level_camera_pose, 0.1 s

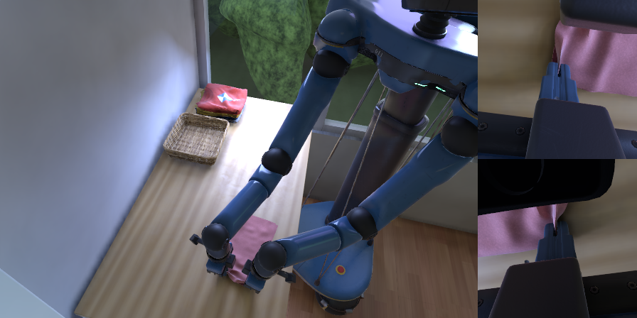R -22 1022 416, 8 100 -1, -35 2 -94, 3. L 65 1010 371, -20 98 4, 39 4 92, 2. Base. Camera 1036, 2 75 66, 100 -3 0
R494756354508600499465502406003 L516753343480598504539504592002 B500500500

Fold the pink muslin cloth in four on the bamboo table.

R495755354509600498465502406000 L516752343480598504539505592000
